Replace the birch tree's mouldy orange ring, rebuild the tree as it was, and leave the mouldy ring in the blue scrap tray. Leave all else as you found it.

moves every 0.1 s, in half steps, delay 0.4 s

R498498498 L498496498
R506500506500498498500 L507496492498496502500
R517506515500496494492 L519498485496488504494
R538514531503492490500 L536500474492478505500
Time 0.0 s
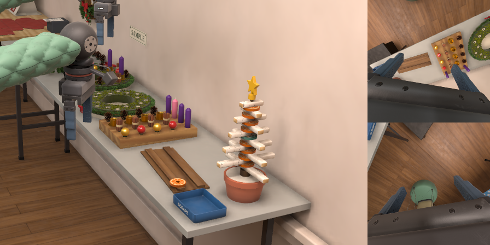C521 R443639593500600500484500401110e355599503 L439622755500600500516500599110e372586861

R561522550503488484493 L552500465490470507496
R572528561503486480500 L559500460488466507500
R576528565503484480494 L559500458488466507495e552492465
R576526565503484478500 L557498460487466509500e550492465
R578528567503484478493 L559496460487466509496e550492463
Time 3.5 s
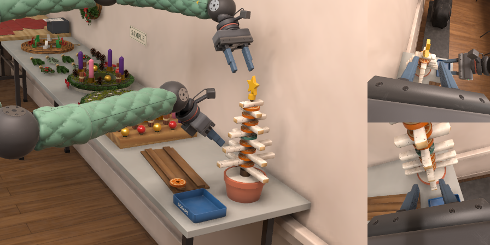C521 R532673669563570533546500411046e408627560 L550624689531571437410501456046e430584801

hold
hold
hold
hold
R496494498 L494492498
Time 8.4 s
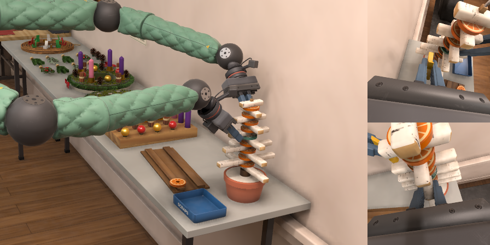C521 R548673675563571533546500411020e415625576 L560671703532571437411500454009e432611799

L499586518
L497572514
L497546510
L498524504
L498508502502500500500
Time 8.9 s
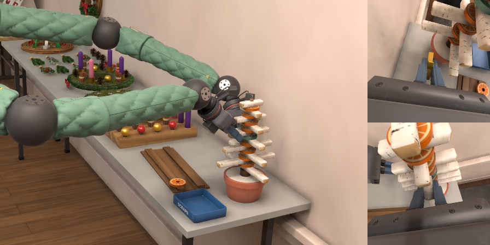C521 R548673675563570533546500411020e415625576 L561697708533571437411500454009e431624797

hold
hold
L498506498
L498516498
L496520500
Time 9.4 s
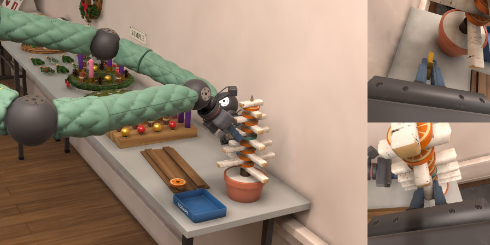C521 R548673675563571533546500411020e415625576 L561710711533571437412500453009e430632795

L496516502500500500516
L496508500
hold
hold
L496492500500500500508
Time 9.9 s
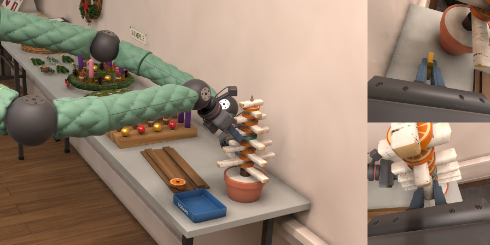C521 R548673675563570533546500411020e415625576 L561714711533571438412500453009e430635793

R498490498 L493482508
R498478498 L487468519500500498516
R496456500 L476444533
R496436500 L465424540e487462543
R496418500 L462406530
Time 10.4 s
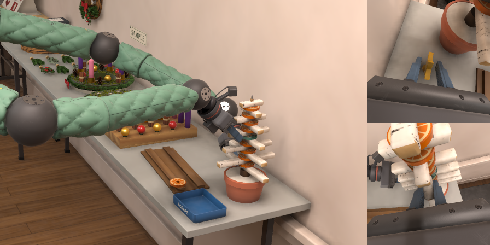C521 R548673675563571533546500411020e415625576 L561714711533571437411499454033e430635794

R496410498 L461396514500500500503
R498408498 L462396504
R498410498 L464398504
R498410498 L464396504
R496418494 L464396502500500502503
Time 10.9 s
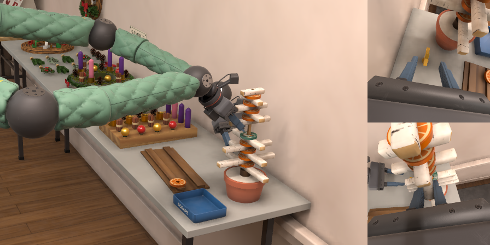C521 R548659675562571533546500411020e416616575 L553697719534570437412500453053e424621811

R503430484500502498500 L464394496e497454510
R510450471500504498500 L469404488
R523470451500508498500 L480420467
R532486434500512500500 L495444446502502500503
R535498424500514500500 L515478423
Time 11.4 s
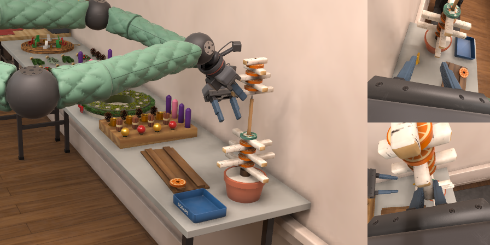C521 R548636675562571533546500411020e416606574 L544669721534570437412500453055e418605822

R537498422500514500500 L530506410500500500500
R533496430500512498500 L534522406
R526494440500510498500 L534528414e556526401
R517492455500508498500 L529526424
R508492472500506498500 L524518437500500498503
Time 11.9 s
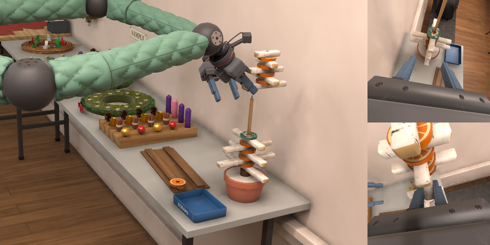C521 R555631661565571527539500408020e416603572 L543655710533571438411500454058e421599818

R503492486 L517510457
L508504474
L503500488
hold
hold
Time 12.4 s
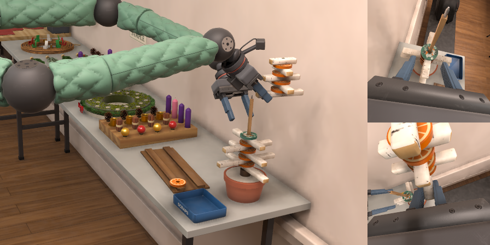C521 R563631647568571521530500405020e415603571 L553663687533571437411500454058e433603796

hold
hold
L496496498
hold
hold
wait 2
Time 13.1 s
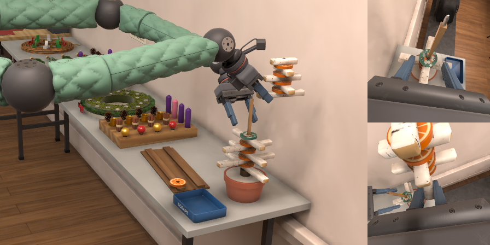C521 R563631647568571521530500405020e415603571 L554664685533571437411500454061e434603795

L501506490
L507518480
L510528471
L512528473500498500497
L508522476500500500496
L505512486
L501502490500500498497
L498496496
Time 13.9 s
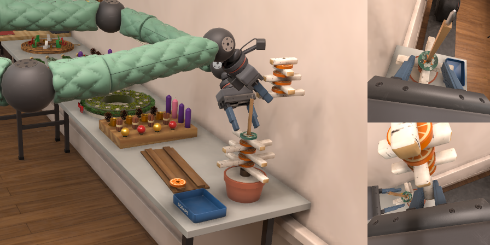C521 R563631647568571521530500405020e415603571 L556669680533571437411500454061e436607789

L496494500500500500497
hold
L498496498502500500497
hold
hold
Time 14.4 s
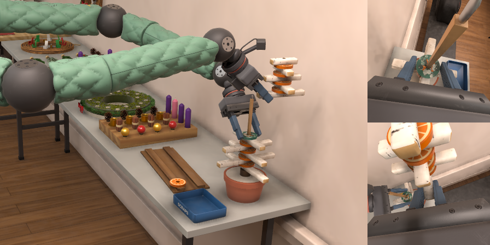C521 R563631647568571521530500405020e415603571 L557672678533570437411500454052e437609786

L496478500
L496456500
L498424500
L496402498
L496388496
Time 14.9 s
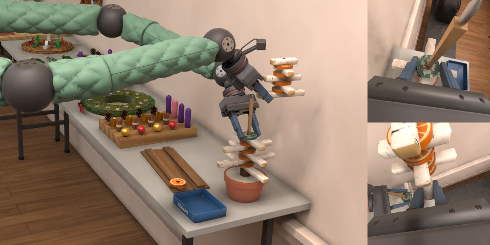C521 R563631647568571521530500405020e415603571 L557672677533571438411500454050e437609786

L496388498e508458474
L496398498
L494408494
L477436482
L458464469
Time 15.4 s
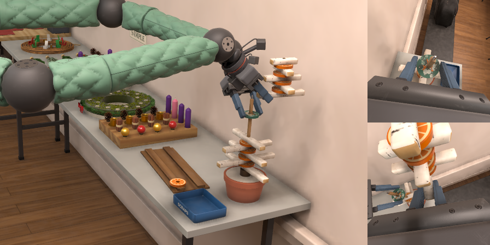C521 R563631647568571521530500405020e415603571 L557649677533571438411500454050e436595788

L441502456
L433532448502500500500
L435560450504500502500
L441578456506500502500
L446586460506498504500e514526469
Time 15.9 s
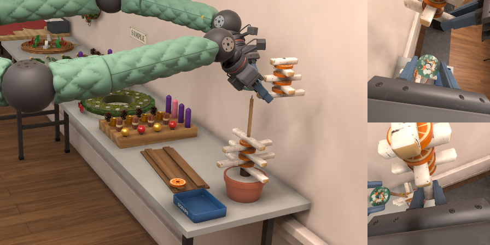C521 R563631647568571521530500405020e415603571 L551633673533571438411500454050e435586790

L446588460506500504500e516526463
L450590465506500502500
L454596469506500502500
L462598473506500502500
L469602480508500503500
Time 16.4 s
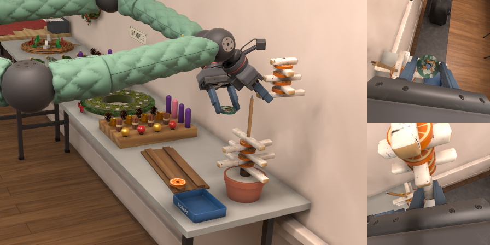C521 R563631647568571521530500405020e415603571 L536652661532574441412500453050e436587788

L477602484506500502500
L481602487506500502500e517560451
L483608491506498504500
L487598489506498502500
L488594495506500502500
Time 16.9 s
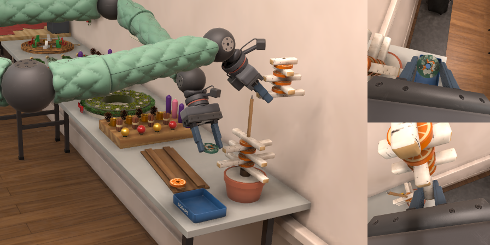C521 R563631647568571521530500405020e415603571 L526680654529578445412500453050e439596781

L490578495
L492564497
L496550500
L496534498
L496520498e502534476
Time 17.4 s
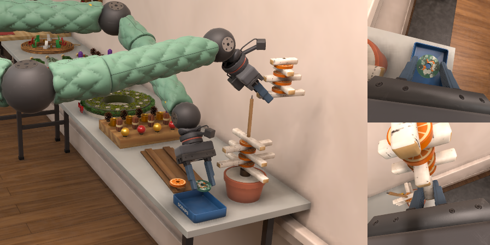C521 R563631647568571521530500405020e415603571 L523708652527582449412500453050e441608773

L496508498
L498500500
hold
hold
R496494500 L496496500502498500511
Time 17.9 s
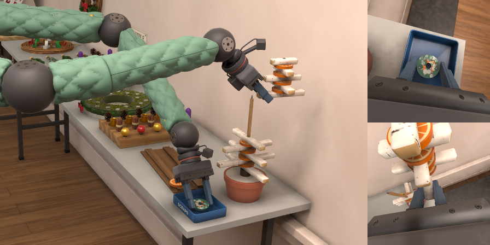C521 R563631647568571521530500405020e415603571 L523720651527582449412500453050e441613770

hold
hold
hold
L498492500
L494484506
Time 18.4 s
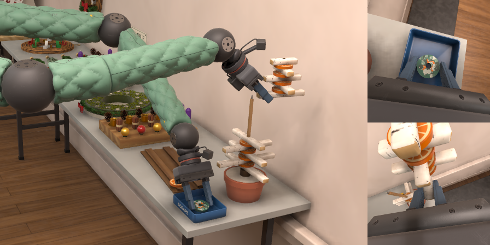C521 R563631647568571521530500405020e415603571 L523720651527582450412500452050e441613770

L487472515
L480454531498500498500
L469442546
L460450566494502498500
L451466573492502495500
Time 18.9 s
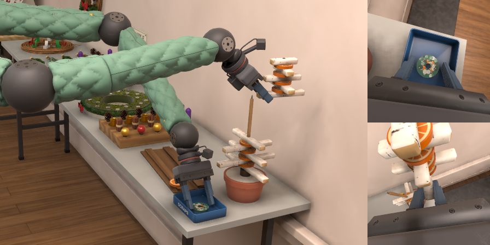C521 R563631647568571521530500405020e415603571 L522719653527582450412500452061e441611772

Re510514525 L451482579490500495500e469502580
L453490579490500495500
L457500579490502495500
L459504576490502495500
L466506568492500495500
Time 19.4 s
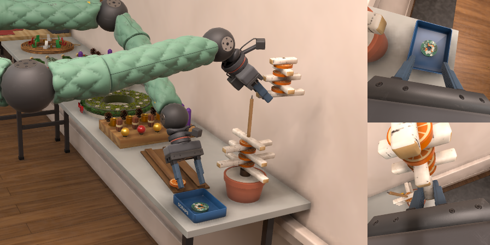C521 R563631647568570521530500405020e415603571 L512707668530578446412500453061e434602795

L473506552494500496500
L480504535
L485502519498500500500
L492498507
hold
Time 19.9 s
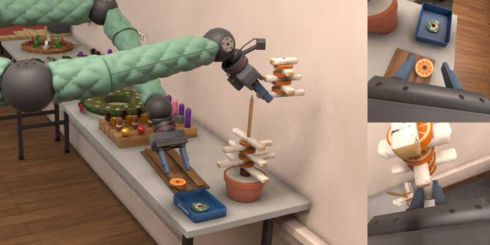C521 R563631647568571521530500405020e415603571 L503708689533572439412500453061e423605816

hold
hold
L501508486e518516473
L508522476500500498500
L510530469
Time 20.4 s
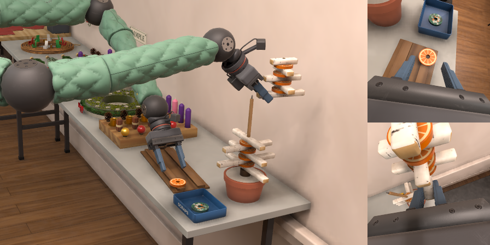C521 R563631647568571521530500405020e415603571 L501709694533571438412500453061e420606819

L510532469500500500497
L508526472500500500496
L503516482
L497504490500500498497
L494498496
L494496498502500500497
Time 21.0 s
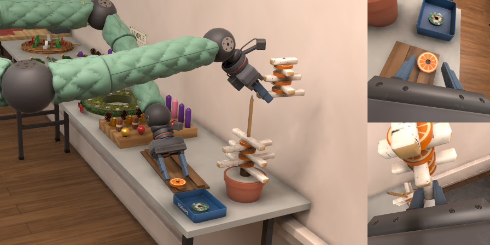C521 R563631647568571521530500405020e415604571 L504717688533571437411500454061e425611811

hold
L496496496500500500497
hold
L494496498
L494494500
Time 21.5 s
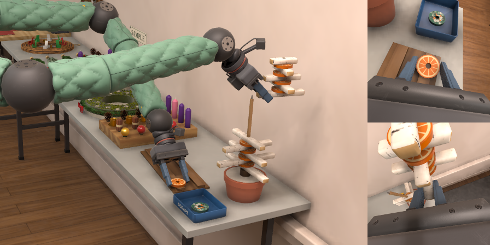C521 R563631647568571521530500405020e415603571 L505718686533571438411500454052e426611810

L490486507
L485474517
L484454527e486486523
L488436533
L511424521
